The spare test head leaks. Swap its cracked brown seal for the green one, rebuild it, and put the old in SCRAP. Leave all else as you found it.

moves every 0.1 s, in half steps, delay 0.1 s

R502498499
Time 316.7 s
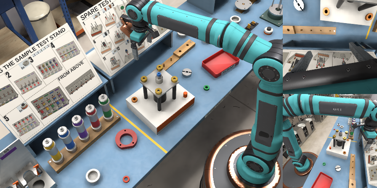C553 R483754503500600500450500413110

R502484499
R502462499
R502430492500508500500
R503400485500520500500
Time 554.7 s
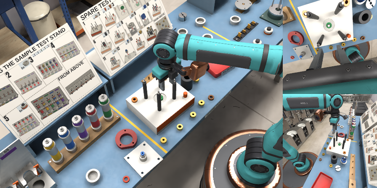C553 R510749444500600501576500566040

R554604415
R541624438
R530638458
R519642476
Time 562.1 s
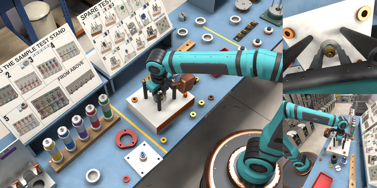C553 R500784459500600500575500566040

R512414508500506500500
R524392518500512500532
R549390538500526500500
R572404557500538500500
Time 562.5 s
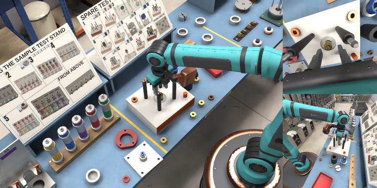C553 R502771460500600500578500563057

R594438575500550500500
R607468585500556500500
R611502590500562500500
R609528586500566500500
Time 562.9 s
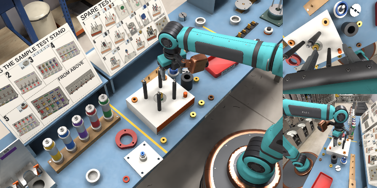C553 R516761472500600499592500540072

R594560576503566499500
R575588560503562499500
R549592537502550498500
R528580519502536500500
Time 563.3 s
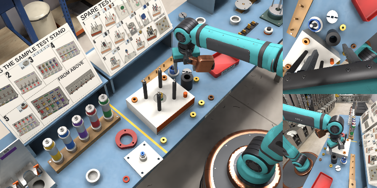C553 R531771484500600500600500505072

R514550507500520500500
R506526502
hold
hold
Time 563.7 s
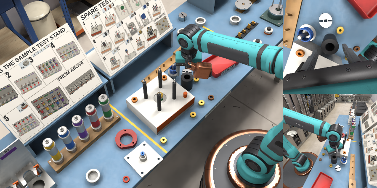C553 R533780486500600500600500493072

hold
hold
R502510498
R502522498
R502534498
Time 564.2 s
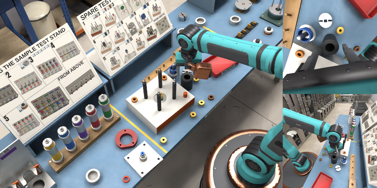C553 R533781486500600500600500493072

R500538500
R500536498
R502530498
R502518498
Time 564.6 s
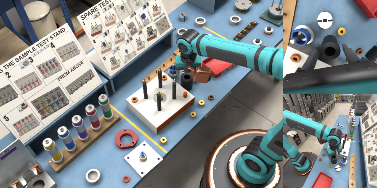C553 R533787486500600500600500493072

hold
hold
R502498500502500500460
R502498500502500500460
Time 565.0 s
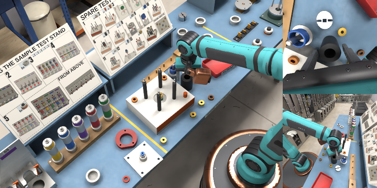C553 R533789486500600500600500493072

R502498498500500500460
R500498498500500500490
R500498498500500500490
R500498498500500500490
hold
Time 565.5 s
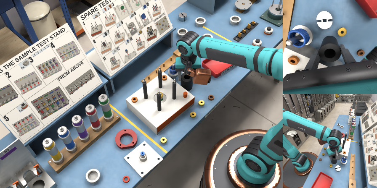C553 R533789486500600500600500493057

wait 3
R502478500
R502454500
R502416500
R502388498
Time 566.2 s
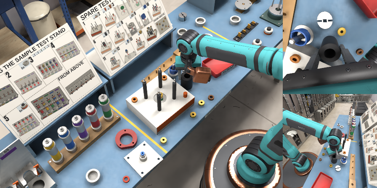C553 R533785486500600500600500493057

R500366498
R500358498
R500356498
R496358494500504500500
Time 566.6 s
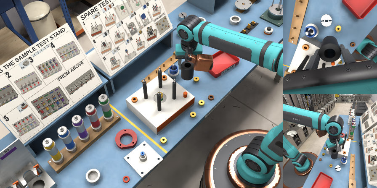C553 R533765486500600500600500493057

R483362485500512500500
R468370472500524500500
R445394452502540500500
R424418434502554502500
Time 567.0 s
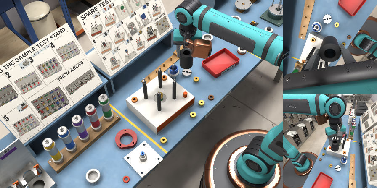C553 R530743483500600500599500485057

R408450421500564502500
R400474414499568503500
R396494412499570503500
R399500414499568503500
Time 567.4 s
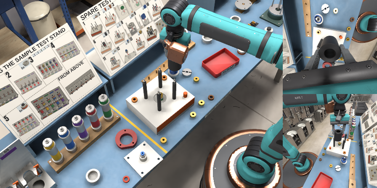C553 R515735471501600501588500452057

R415502425498558501500
R434502443498546501500
R462500464499528501500
hold
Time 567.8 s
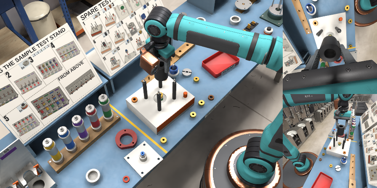C553 R502736460501600500569500427057

R495498493
hold
hold
R500516500
R503538500
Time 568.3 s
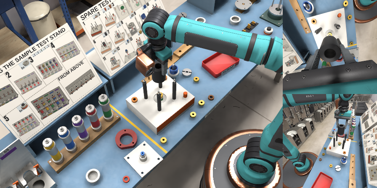C553 R500736458500600500566500425057

R503566500
R503582500
R503590500
R503592500
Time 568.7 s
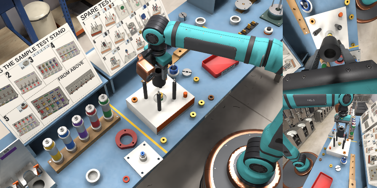C553 R500745459500600500566500425057

R503588500
R503580500
R501560498
R501540498
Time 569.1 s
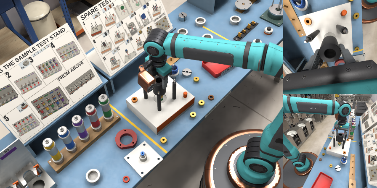C553 R500761459500600500566500425057

R501530498
R503528500
R503532500
R503534500
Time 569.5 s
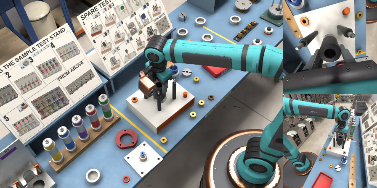C553 R500767459500600500566500425057

R501528498
R501522498
R501514498
hold
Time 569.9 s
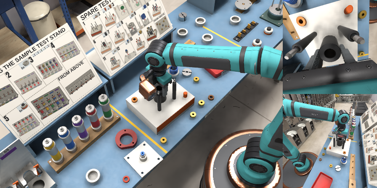C553 R500773459500600500566500425057

hold
R503498500500500500500
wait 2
R501500499500500500515
hold
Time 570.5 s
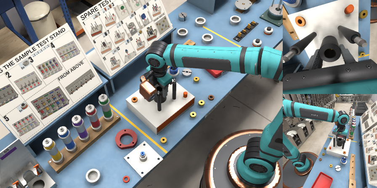C553 R500774459500600500566500425057

hold
hold
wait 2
R501478501
R501452501
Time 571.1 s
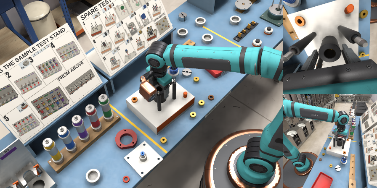C553 R500774458500600500566500425072

R503418503
R506394505500500500460
R511380521500500500460
R520382543500500500462
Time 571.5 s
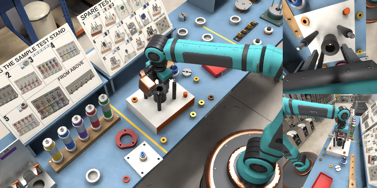C553 R500764459500600500566500425066

R533412574
R545452602
R551498620
R554532625
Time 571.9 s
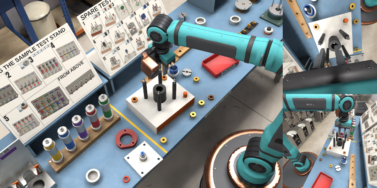C553 R504749468499600500566500425028

R554554624
R554566619
R548584605
R539598588
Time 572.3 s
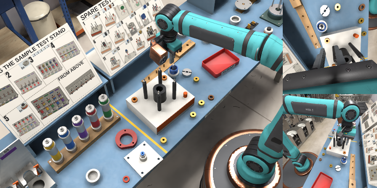C553 R513755488499600499566500425028

R527598558
R515582533
R510552513
hold
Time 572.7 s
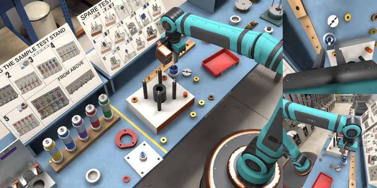C553 R517770500499600499566500425028

R503508500
hold
hold
hold
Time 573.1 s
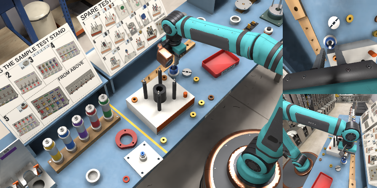C553 R518773501500600500566500425028

R501514499
R501528499501500499500
R501536499
R501532499
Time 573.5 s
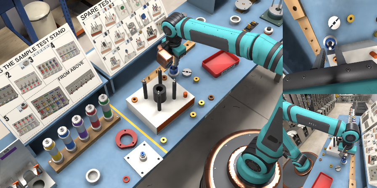C553 R518776501500600500566500425028

R501520498
hold
hold
R501500498500500500472
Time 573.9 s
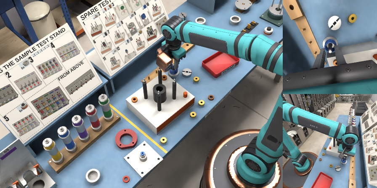C553 R518780501500600500566500425028

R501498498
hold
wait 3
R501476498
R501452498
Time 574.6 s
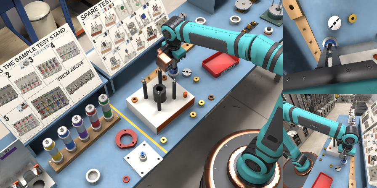C553 R518780501500600500566500425011

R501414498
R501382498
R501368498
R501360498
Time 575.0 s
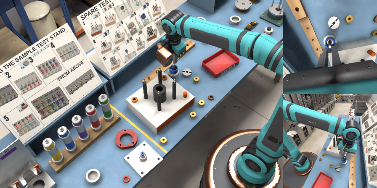C553 R518769501500600500566500425012

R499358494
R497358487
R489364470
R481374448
